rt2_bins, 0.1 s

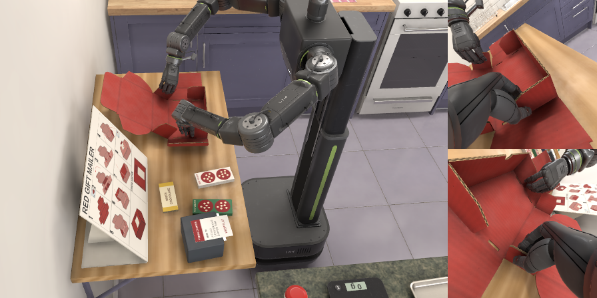R 555 -114 53, 27 -13 -95, 8 99 -12, 0, tips 13 31 104, 18 42 104, 4 43 106, -11 43 102, -23 41 92. L 478 111 31, -14 7 -99, -6 100 8, 0, tips 12 -31 104, 18 -42 105, 3 -43 105, -10 -39 101, -23 -40 92. Base. Camera 565 1305 1200, -12 -68 -72, -99 12 5

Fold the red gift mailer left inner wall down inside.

0 127 128 127 127 121 127 255 128 128 128 128 128 128 128 128 128 128 128 128 128 128 128 128 128 128 128 128 128 255 128 128 128 128 128 128 128 128 128 128 128 128 128 128 128 128 128 128
